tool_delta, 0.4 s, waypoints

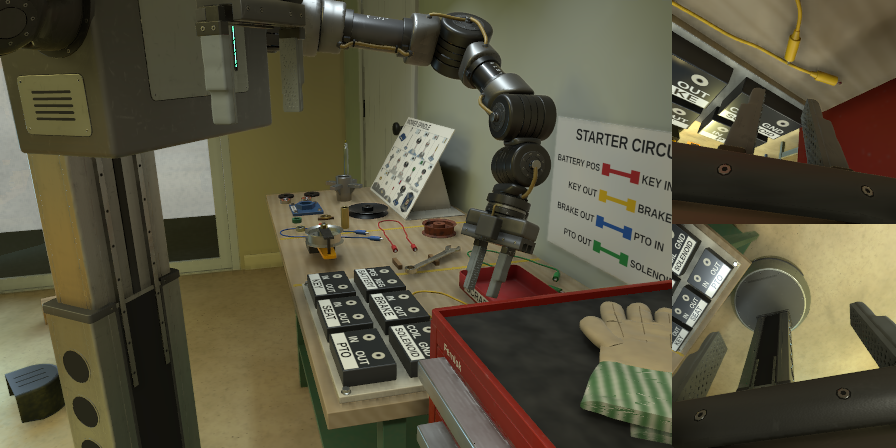R -73 34 519, 0 100 0, -43 0 -91, 110. L 229 356 792, -33 91 -26, 63 1 -77, 34. Base. Camera 454, -1 29 96, 100 3 0

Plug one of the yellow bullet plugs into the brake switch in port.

R499501500 L518500538499500500500 B500500500
